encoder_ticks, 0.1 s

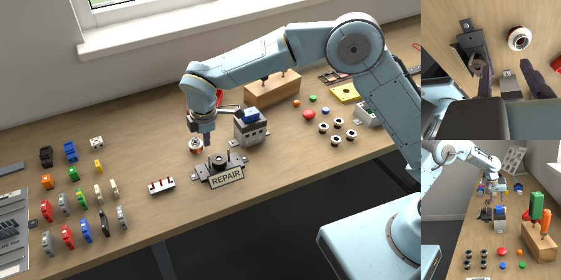R joints -33 40 25 82 -38 73 -53, 450 429 89, 0 0 -100, 100 6 0, 47. Torso joints 399. Base. Camera -157 584 727, 68 -19 -71, -32 -95 -6
1678,2502,2335,2980,1615,2879,1446,47,399,0,0,2048

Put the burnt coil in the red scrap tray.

1681,2437,2350,3094,1644,2823,1499,57,399,0,0,2048
